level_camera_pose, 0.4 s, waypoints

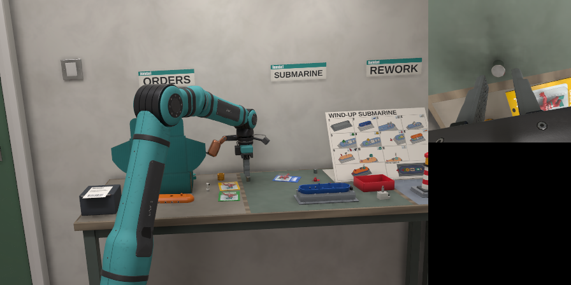R 113 470 1613, 0 100 0, 3 0 -100, 32. Base. Camera 1310, -1 20 98, 100 5 0
R528617653500600500503500400032 B500500500

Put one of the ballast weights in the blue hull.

R528621653
